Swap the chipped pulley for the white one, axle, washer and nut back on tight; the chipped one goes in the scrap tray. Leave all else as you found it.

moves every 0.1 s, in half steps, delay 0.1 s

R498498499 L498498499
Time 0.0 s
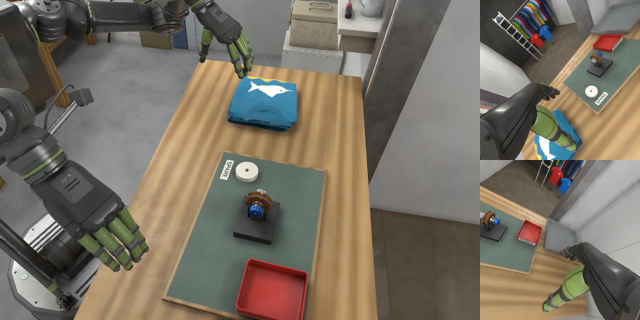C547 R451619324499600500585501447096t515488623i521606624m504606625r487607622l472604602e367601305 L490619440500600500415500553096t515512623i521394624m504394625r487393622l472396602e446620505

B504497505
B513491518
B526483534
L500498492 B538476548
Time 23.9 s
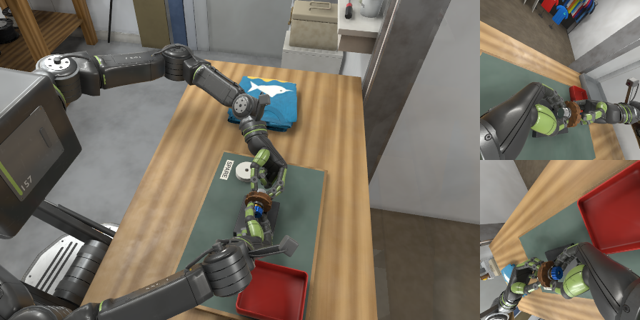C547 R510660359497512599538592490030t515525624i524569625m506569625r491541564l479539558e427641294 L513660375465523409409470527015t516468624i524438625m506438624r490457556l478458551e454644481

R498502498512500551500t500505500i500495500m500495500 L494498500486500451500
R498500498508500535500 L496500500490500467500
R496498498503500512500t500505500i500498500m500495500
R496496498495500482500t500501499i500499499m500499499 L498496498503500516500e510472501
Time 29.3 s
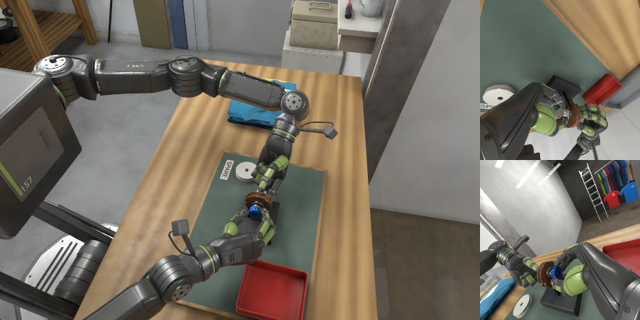C547 R509661359528531591596486475021t515530624i524566625m506565625r491540559l479540553e409659280 L514660375450501414498400501015t514467624i524438625m506437624r490457556l478458551e466632448

R502496500514500557500r500500501 L494496504484500443500e486498585
R504498498517500569500 L494496504481500432500
R504502498522500588500 L494496502478500418500
R504502498525500602500t500499500r500500502l500500502 L494496502473500404500
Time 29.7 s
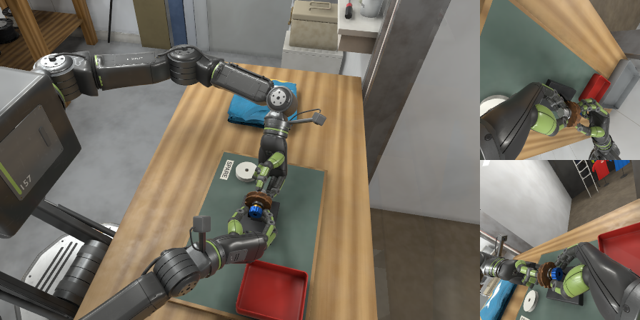C547 R509660359517530594594523475029t515526624i524570626m506569625r491540560l479540554e413651280 L513660375451509413464408511015t515467624i524438625m506437624r490457556l478458551e463632464

R502498500526500608500l500500503 L492496501469500398500e458540581
R500500500527500604500r500500502 L492496503471500400500
R498500500522498582500i500499500r500500502l500500502 L494496504478498420500
R498498500515498565500l500500502 L494498502483498437500
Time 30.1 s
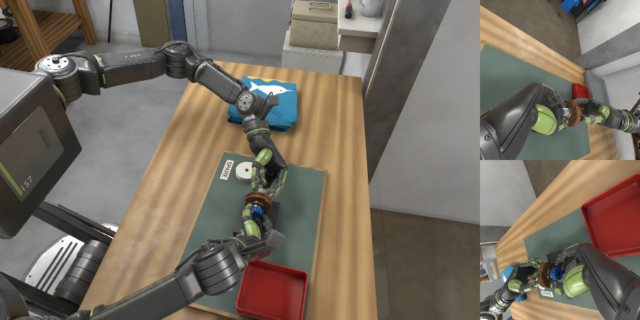C547 R510661359500518598556581485030t515525624i524570626m506569625r491540562l478540557e425643291 L513660375461521410417451525015t515467624i524438625m506437624r490457556l478458551e455641481

R498502498512500557500r500500502 L492498499484500445500
R498502498511500547500t500504500i500494500m500495500r499500503l501499502 L494498500487500453500
R496500498508500529500m500499500 L496498500492500471500
R496498500502500506500i500499500m500501500 L496498500496500494500
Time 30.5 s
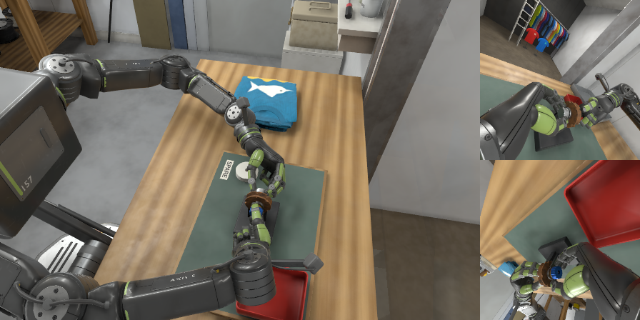C547 R510660359494502600506600498028t515526624i524568626m506569625r490540565l479539559e434638306 L513660375473525407404503528015t515467624i524438625m506437624r490457556l478458551e450654483

R496496500494500477500t500503501 L496498498505500520500
R496496498489500457500 L498496496511500541500
R494496496488500449500t500503499i499494499m500496499r500501499l500500499 L498496496515500547500e522434496
R494494498486500443500t500507497i499492498m500494498r500500497l500500497 L500498498516500551500
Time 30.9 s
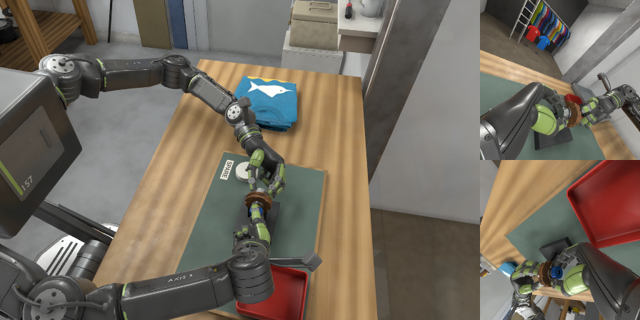C547 R510660359495506600518598495025t515529625i524568626m506570625r490540566l479539560e431639301 L513660375471524407404491528015t515467624i524438625m506437624r490457556l478458551e451650483

R494494500481500426500i499492498l501500497 L500498500521502570500
R494494500477500406500t500510497i499492498m500495499r500500497 L502498498526502590500t503483494
R492494497473500396500t500513496i499492498m500495499r500500497l501501497 L502500498529500598500e541450429
R492496497474500394500t500515496i499491498 L502500498529500598500
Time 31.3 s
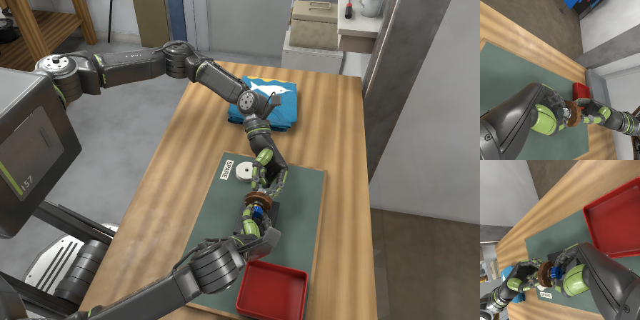C547 R510661359503522598567572482021t516530624i524565625m506567625r490540563l479539557e421644286 L513660375458519411424440523015t515467624i524438625m506437624r490457556l478458551e457638477

R492496499479500406500t500517495i498490498m500494498r500500497l500500498 L500500498526502586500
R492498501482500420500i498490497m499493497r500501497l500500498 L500502500523502574500
R492498501483500429500l500500498 L500500500519502566500
R494498502489500453500t500515495r500501497l500501498 L498498500513500541500
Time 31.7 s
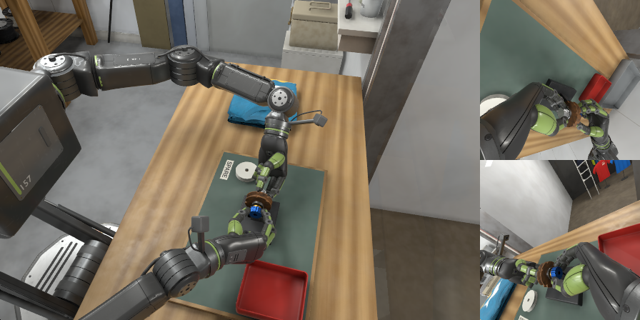C547 R509661359520531593596514475020t516531624i524565626m506567625r490540560l479539555e412652279 L513660375451507413472404508015t515467624i524438625m506437624r490457556l478458551e464632458

Rt500516495l500501498 L496498500505500514500
R498496502500500496500t500511497i499493498m501496499r500501498
Rl500501499
Rr500502499l500501499
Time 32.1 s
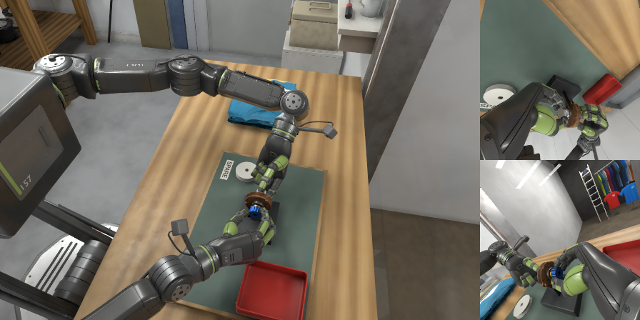C547 R509661359528531591596485475020t516530624i524565625m505566625r490541557l478540552e409658279 L513660375450501414497400500015t515467624i524438625m506437624r490457556l478458551e466632449

hold
hold
hold
R498498502
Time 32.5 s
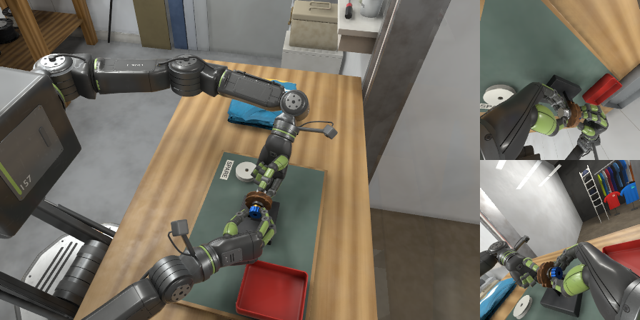C547 R509661359529530591596485475021t516530624i524565625m506566625r490543556l478541551e409658279 L513660375450501414497400501015t515467624i524438625m506437624r490457556l478458551e466632449

hold
hold
R498498502498500498500t500507498i499496499m500498499 L496498500500500504500
R498498502500500500500t500501500i500499500m500499500 L496498500500500502500
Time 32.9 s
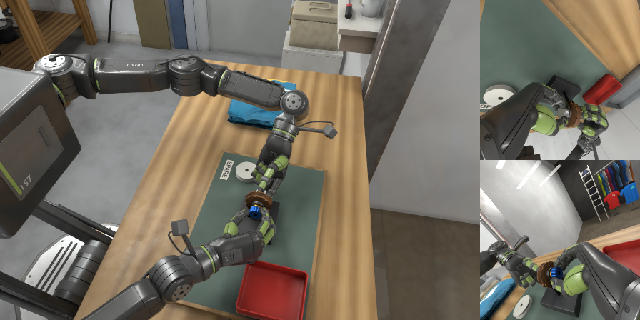C547 R509661359529530591596485475021t516530624i524565625m506566625r490543556l478541551e409658279 L513660375450501414497400501015t515467624i524438625m506437624r490457556l478458551e466632449

R500498500506500525500t500498500i500502500m500502500 L496498500494500477500
R502498500512500551500t500497500i500504500m500504500 L496496502488500451500
R502498500515500563500 L494496504484500439500
R504498498518500580500m500501500 L494494502479500426500e474508588
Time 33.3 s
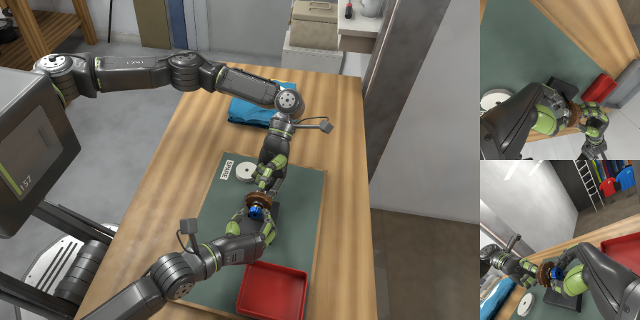C547 R509661359523531592597504474026t515527624i524567626m506568625r490543556l478541551e412653279 L513660375450505413480402506015t516467624i524438625m506438624r490457556l478458551e465632457

R506498498523500596500t500498500m500499500r500499502l500499502 L494494502474500410500
R504496500527498604500 L494494504471500402500
R502498500527498604500 L494496504471500400500
R498502500522498590500r500499502l501498503 L494498502476500414500
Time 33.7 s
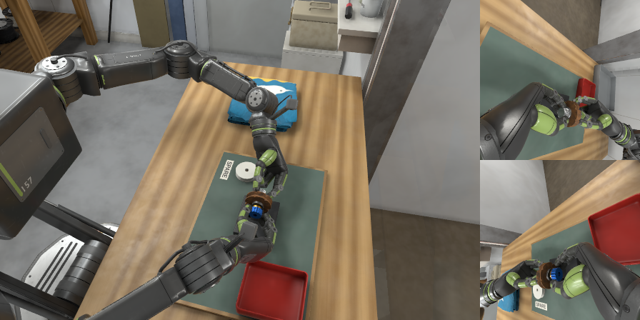C547 R510661359504522597570569481029t515525624i524569626m506569625r490542557l478541552e421644285 L513660375458519411426436522015t517467624i524437625m506438624r490457556l478458551e458637476

R498500500517500567500r500497504 L494496502481498434500
R498500498514500555500r500499506l501499505 L494498500484500445500e479546513
R498502498512500553500 L494498500486500449500
R498500498509500541500t500504500i500494500m500496500r500501504l500500504 L494498500489500461500
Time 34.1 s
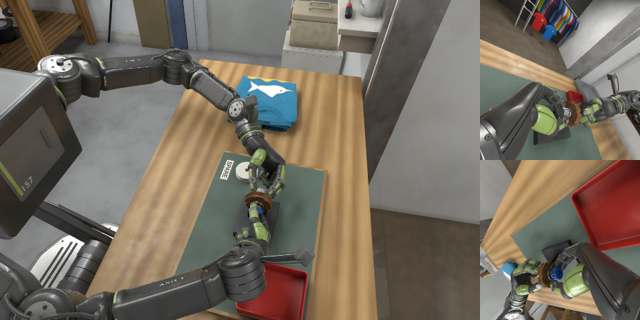C547 R510660359495506600521598495030t515525624i524569626m506569625r491540562l479539556e431639300 L513660375470524408405488528015t517467624i524437625m506438624r490457556l478458551e452648483

R494500500504500522500m500500501 L496500500494500477500
R494498498498500498500t500504500i500494500m500501500 L496498498500500502500
R496496498492500471500t500504500i499500500 L496496498506500529500t500484494
R496496498489500455500t500503499i499496499m500496499 L498496498511500543500
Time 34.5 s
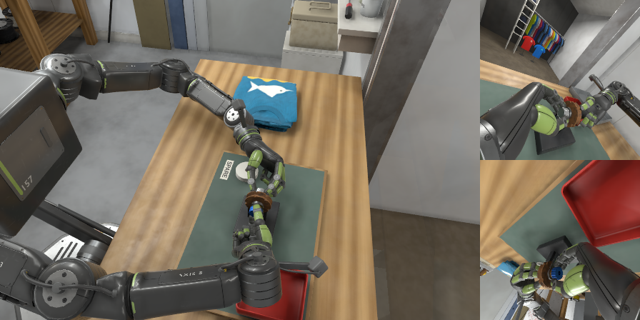C547 R510661359494501600503600499024t515528624i524566626m506569626r491540566l479539560e434636307 L513660375474524407404505528015t517467624i524437625m506438624r490457556l478458551e449655483

R494494498490500449500t500510497i499492497m500492498r499500498l501501498 L498496498515500547500
R494494500486500445500t501517495i499487496m500490497r500500497 L500498498516502551500
R494494500481500424500t500518494r500500497l501500497 L500500498521502572500
R494494498477500404500t500518494i498489497m499492497r500500497l501500497 L500500498526500590500
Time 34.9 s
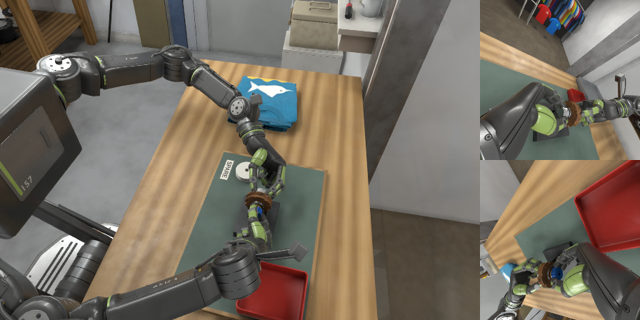C547 R510661359496511599534594491021t516529624i524564625m506566625r490541565l479539559e427640294 L513660375467523409407475527015t515467623i524437625m506437624r490457556l478458551e453643482

R492494497473500396500r500500497 L502500496529500598500e541448429
R492496499474500394500r500500497l500500498 L502500496531502599500
R492498499479500406500r500500497l500500498 L500500498526502586500
R492500501482500422500 L500502500521502572500
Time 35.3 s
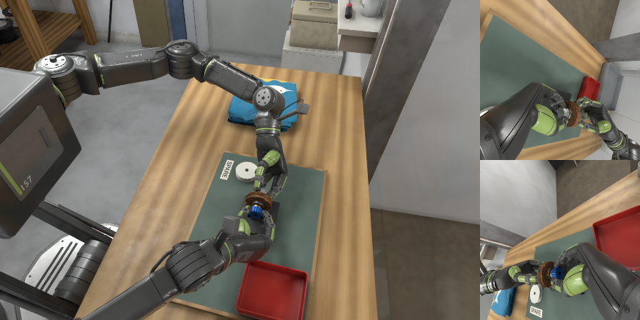C547 R510661359513530595590536476020t516530624i524564626m506566625r490540560l479539555e416647281 L513660375453512413453413514015t515467623i524438625m506437624r490457556l478458551e462633468

R492500501483500431500r500501497l500501498e474562500 L500500500519502564500
R494500502489500455500 L498498500513502541500
R496500500
Rr499501499l500501499
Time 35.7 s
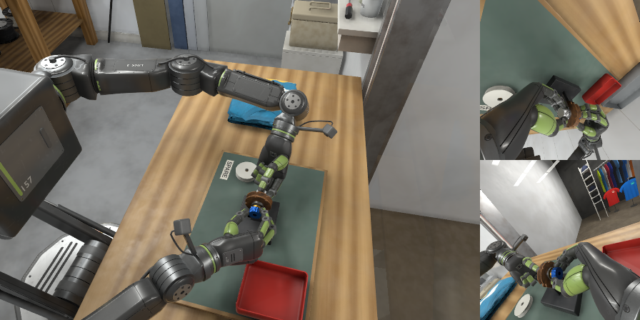C547 R509661359528531591596486475020t516530624i524564626m506566625r491541557l479540552e410658279 L514660375449501414497400500015t514467623i524438625m506437624r490457556l478458551e466632449

Rt499516495m500493498
Rt499513496i499491497m500494498 L496498502
R498500500500500496500t500505499i500497499m500498499 L496498502500500502500t503483494i498508498
R498500500500500498500t500499500i500501500m500501500r501499500l500499501 L496498502
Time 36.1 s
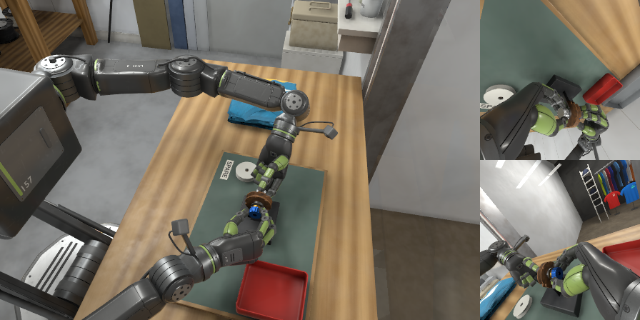C547 R509661359528531591596486475020t516530624i524564626m506566625r490542556l478541552e410658279 L513660375449501414497400500015t514467623i524438625m506437624r490457556l478458551e466632449

R500498500504500522500t500497500i500503500m500503500 L496498502493500479500
R502498500512500551500t500497500i499503500m500503500 L496496502486500451500
R502496500515500565500m500502500 L494494504482500439500
R504498498520500580500i500501500m500499500 L494494504479500424500
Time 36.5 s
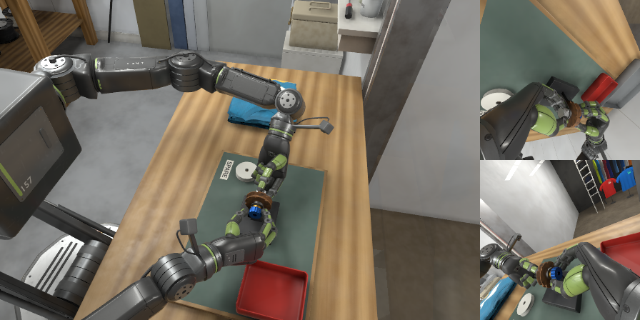C547 R509661359523531592597504475027t516526624i524567626m506569625r491541557l478540552e412653279 L513660375450505414481402506015t516467623i523437625m506437624r490457556l478458551e465633457

R504498498523500596500i500502500m500499500r500500501 L492494501475500408500e465524592
R504498500525500604500r500500502l501500502 L492494501471500400500e460534583
R502498500527500604500t499500500 L492496501471500400500e461546565
R498500500524498590500 L492496501474500414500e467552544
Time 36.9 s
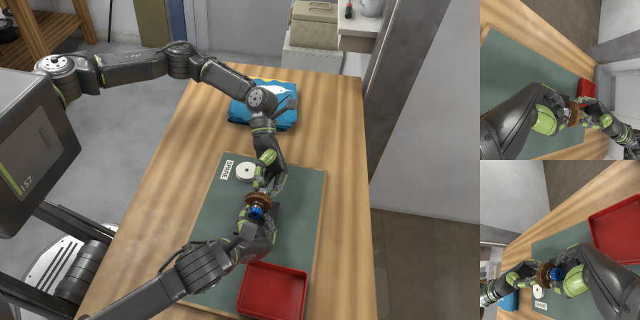C547 R510661359504523597570569481029t516526624i524569626m506568625r491541558l478540553e421643285 L513660375458519411426436522015t517467623i523437625m506438624r490457556l478458551e457637476

R498500500517498569500r500500501 L492496501481500432500
R498500498512500555500t500499500m500501500r499500503l500499502 L492498501486500447500t500484495
R498502498512500553500r499500503 L492498499486500449500
R498500500511500541500t500504500i500494500m501501500r499499506l500499505 L494498500487500459500
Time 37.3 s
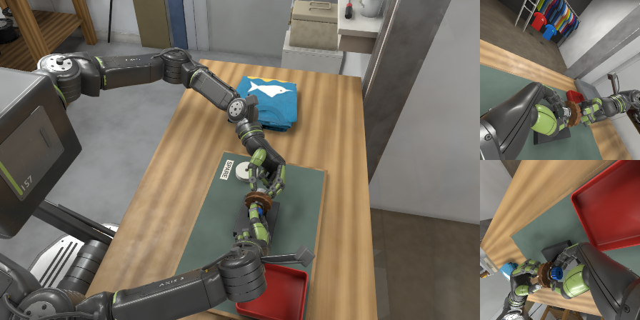C547 R510661359495507600520598494029t515525624i524570626m506569625r491541560l479540555e431638299 L513660375469524408405487528015t517467623i523437625m506437624r490457556l478458551e451648483

R496500500506500523500 L494498500492500477500
R496498498498500498500i500494499 L496498498500500502500
R494496498492500469500i500498499 L496496498508502527500
R494496496489500453500t500505499i499496499m500498500l501500499 L496496498513502541500
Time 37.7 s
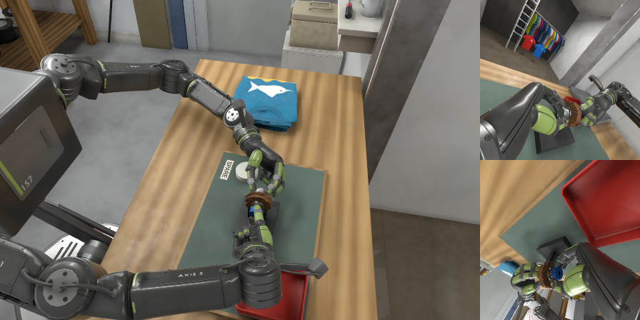C547 R510661359494501600503600499024t516528624i524566626m507570625r490540566l478539560e434636308 L513660375474524406404505528015t516467624i523437625m506437624r490457556l478458551e449655483

R494494498488500451500t500509498i499494499m500495499r500500497l501500497 L498498498515500545500
R494494500486500445500t500513496i499492498m499494498 L498498498514500551500
R494494500481500424500t500514496i499491498m499494498r500500497l501500497 L500498498521500572500e530440470
R494496500477500406500t500516495i498490497m500493498r500500497l501501497 L500500496527502592500
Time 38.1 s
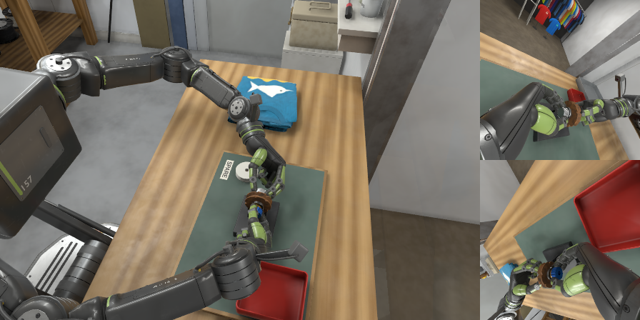C547 R510661359496511599534594491022t516530624i524565626m507568625r490540564l479539558e427640293 L513660375467523409407475527015t516467624i523437625m506437624r490457556l478458551e453644482

R492496497474500394500t500517495i498490497 L500500496529502600500
R492498499474500394500t500517494m500494498r500501497l500500498 L500502496529500598500
R492498499477500406500r500501497l500500498 L500502498528502586500e535474404
R490500501480500418500e467556488 L500500498523502576500
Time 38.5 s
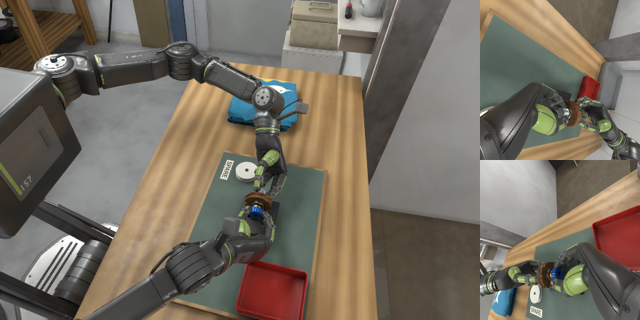C547 R510661359510528595586545477020t516530624i523564625m506566625r490540561l479540555e416647280 L513660375454513412445418517015t516467624i523437625m506437624r490457556l478458551e461634469

R492500501485500431500e470572502 L498500498519502566500
R494500498491500457500r500501498l500501499e482548505 L496500500511502539500
R496500496
Rt499514496i499491497m500495498l500501499
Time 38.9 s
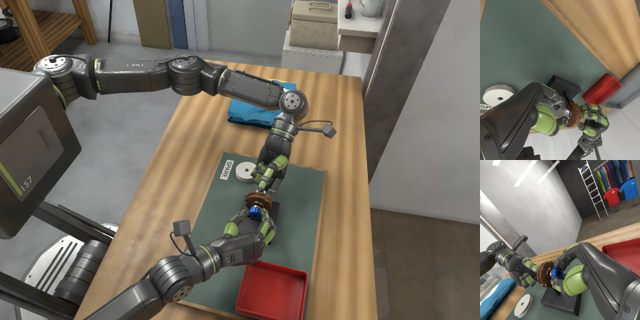C547 R509661358528531591596486475020t516530624i523564625m506567625r490541558l479540553e409658279 L513660375450501414497400501015t515467624i523437625m506437624r490457556l478458551e466632450

Rt499515495i499490497r500501499l500501499
Rt499513496i499491497
Rt499512497i499492498m500496499r500501499l500501499 L496498502500500500500
Rt499514496m500495498r499501499
Rt499511496i499493498m500496498r500501500
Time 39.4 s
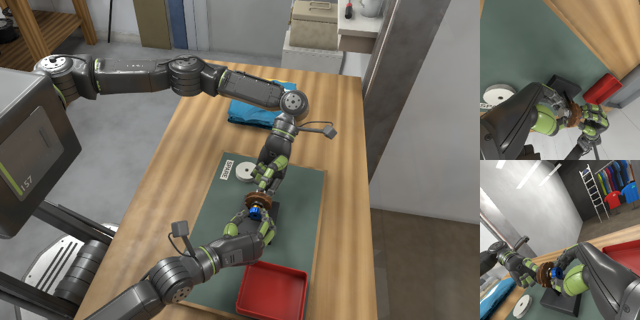C547 R509661358528531591596485475021t516530624i524564625m506567625r490542556l478542551e409658279 L513660375450501414498400501015t515467624i523437625m506437624r490457556l478458551e466632450

R498500498498500496500t500504499i500498499m500499499r500500501 L494498502502502502500t500484494i499509497
R498500498500500500500t500499500i500501500m500501500l500499501 L492498503500502500500
R498500498506500527500t500497500i500503500m500503500r500499500 L492498503492500473500
R502498498514502557500m500503500 L492496503484500445500
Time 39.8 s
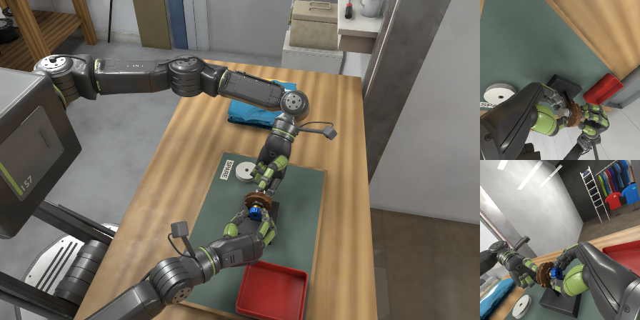C547 R509661358528531591596484476022t516529624i524565625m506567624r490543556l478542551e409658279 L513660375449501414499400500015t515467624i524437625m506437624r490457556l478458551e466632450

R504496502517502573500m500501500 L490496503481500430500e477502593
R504496502522500588500i500501500m500499500 L490496503476502416500e469512592
R504496500525498600500 L490496503473502404500e464528588
R502498500527498604500 L488496503471500400500e458538581
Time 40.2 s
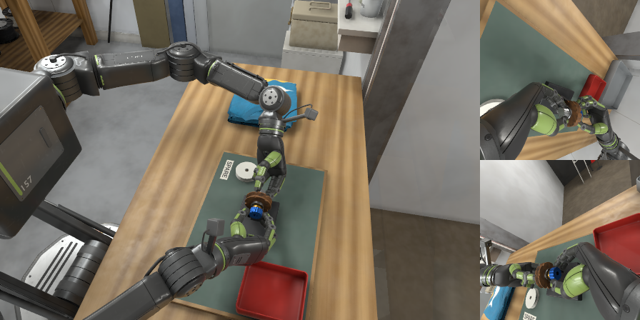C547 R510661358513528595589540476028t516526624i524567625m506569625r490542556l478541551e415648281 L513660375453512413451414515015t516467624i524437625m506438624r490457556l478458551e461634469

R500500502525500600500 L488496503473500402500
R500500502520500584500 L488496503478500416500
R500500502515498563500 L490498501483500437500
R498502502514498553500t500499500i500501500r500498502l501500501 L490498499484502445500
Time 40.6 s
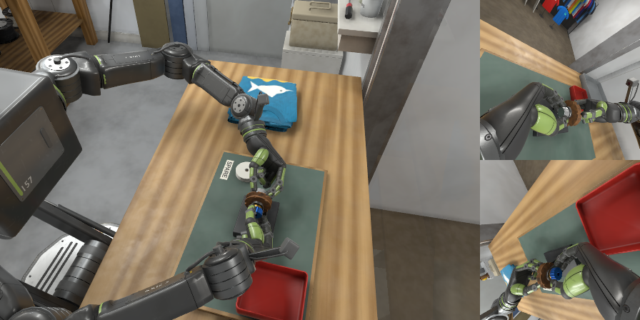C547 R510661358497512599538592490027t516526624i524568625m506569624r490542556l478541551e427641294 L512660376466523409409470527015t516466623i524436625m506437624r490457556l478458551e453643483

R498502500512500551500t499502501i499496500m500498501r500498510l501498508 L490498499486502449500
R496500500507500537500t499503501i499495500m500497501l501498508 L490498501491500463500
R494498500503500516500t499504500i500495500m500496500 L492498501495500482500
R496496498497500488500t500501500i500499500 L492496497501500508500
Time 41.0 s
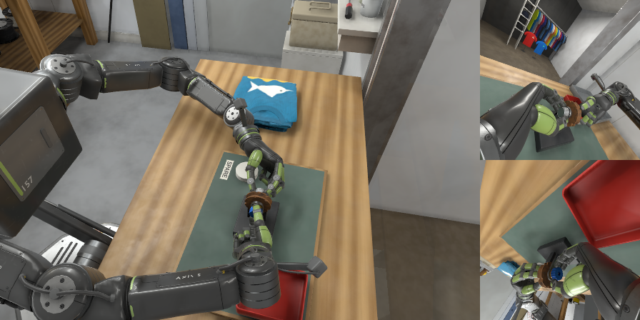C547 R510661359494501600502600499024t515527625i524565626m506567625r490539564l478539558e434637308 L512660376474524407404505528015t516466623i524436625m506437624r490457556l478458551e449655484

R496496498491500463500t501508498i499497499m500497499r500501499 L494496498510502531500t499486495
R494496498489500453500t502515496i499493498m500494498r500500497l501500497 L494496498513502543500e520438499
R494494498490500451500 L494498498515500545500
R494494498484500439500t500515495i499491497m500494497r500500497 L496498498518502557500
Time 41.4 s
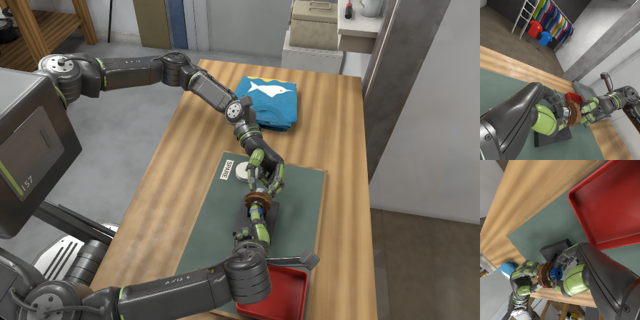C547 R510661359495507600522597494021t516529624i524565626m506565625r490540565l479539559e430639299 L512660376470523408405486528015t515466623i524437625m506436624r490457556l478458551e451648484

R494496498480500418500t500517495i498490497m500493497r500500497l501500497 L496498498522502578500
R494496498475500402500t500518494i498490497m500492497r500500497 L498500498527502592500
R492496497473502396500r500500497l500500498 L498502498529502598500e542454425
R492498497475502396500t500519494r500500497l500500498 L498502498529502596500
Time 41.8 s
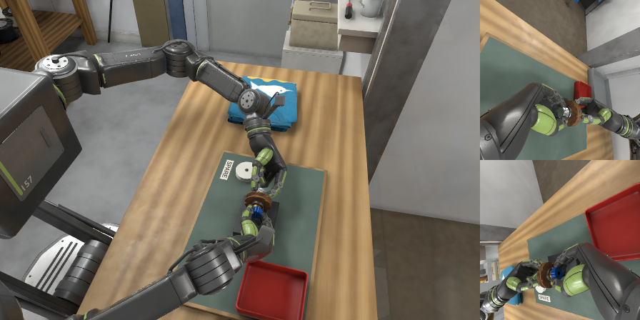C547 R510661359504524597573566481020t516530624i524564625m506565625r490540561l480539555e420644285 L513660375458518411428434521015t515466623i524437625m506437624r490457556l478458551e457637477

R492500499479500408500l500501498 L496502498526502586500
R492500499480500420500 L496502500523502576500
R492500499484500439500r499501498l500501499 L494500500518504557500
R494500498494500469500 L494498500508502529500
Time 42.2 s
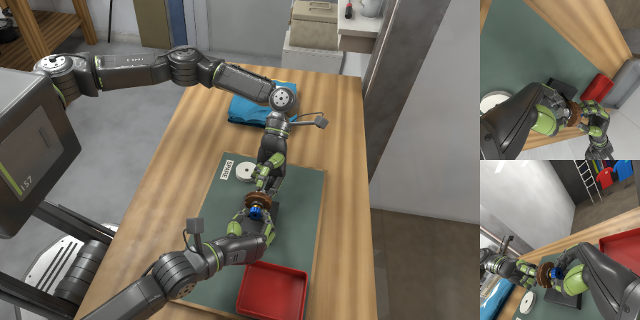C547 R509661359524531592597499475020t515530624i524564625m506565625r491540558l479540553e411653278 L513660375451504413485401505015t515467623i524437625m506437624r490457556l478458551e465632457

L494498500501502508500
R498500500t501513497i499493498m500495498r500502499l500501499
R498500500500500500500t501512497 Lt501484495m500509497
Rl500501499
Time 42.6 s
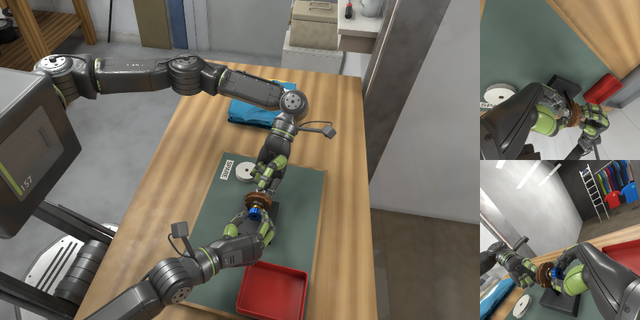C547 R509661358528530591596486475020t515530624i524564625m506565625r490541557l478541552e409657278 L513660375450500414498400501015t515467623i524437625m506437624r490457556l478458551e466632450

R498498500r500501499
R495498492496502502500 L494498502
R488496475488500503500 L494498504
R484494471475500506500 L496498506
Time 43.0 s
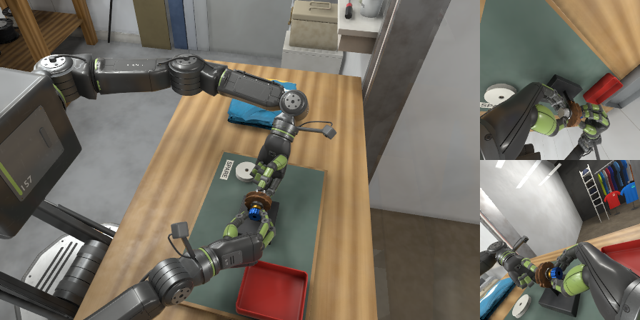C547 R509661357528532590596486475020t515530624i524564625m506565625r490543556l478542551e409656278 L513660375450500414498400501015t515467624i524437625m507437625r490457556l478458551e466632450

R485488485457500509500t501514496m500494498 L495498508
R484488503443498512500t501513496m500495498 L495498508
R485488507435498515500t502515496i499492498m500494498
R485488509433500515500t502514496
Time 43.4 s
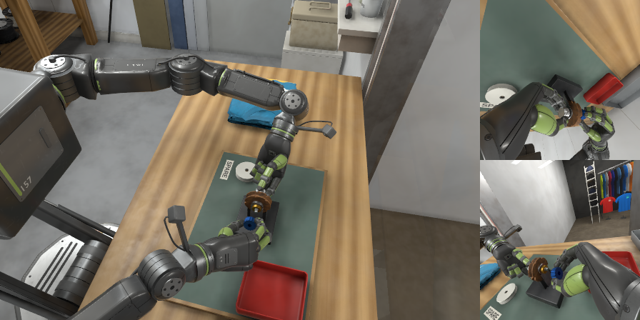C547 R506661353525559577597486480020t515530624i524564625m506565625r490543556l478542551e410645274 L513660376449500414498400501015t516467624i524437625m507437625r490457556l478458551e466632451

R485490509433500515500t502515495i498491497m500493497 L494498500
R480494505433498517500t502517494i498490497m500492497 L494498498
R470502498433500517500t502518494e537428543 L492498495
R455514487433500513500e524436534 L492498493
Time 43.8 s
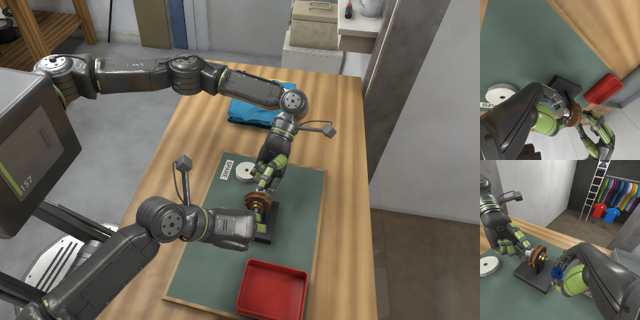C547 R502661353514591538599490488020t515530624i524564625m506565625r490543556l478542551e419628281 L513660376450500414498400501015t516467624i524437625m507437625r490457556l478458551e466632451

R434530473435500513500t502516495i499491497m500493497
R424540464439500512500t502518494i498490497m500492497
R434540467449500510500
R452540476463500507500
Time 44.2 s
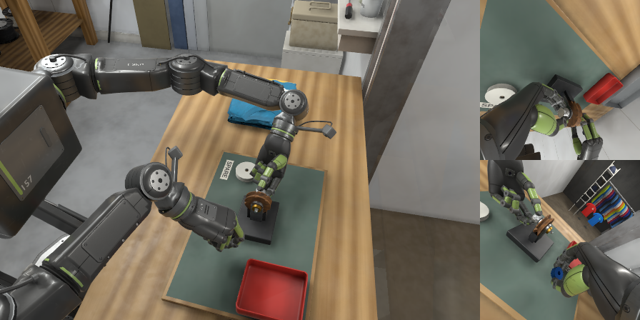C547 R489667346505599490599495491020t515530624i524564625m506565625r490543556l478542551e422617286 L513660376450500414498400501015t516467624i524437625m507437625r490457556l478458551e466632451

R471542488480500505500
R486534495t501513497i499493498m500495499
R494516498498500502500t501512497
Rm500495498
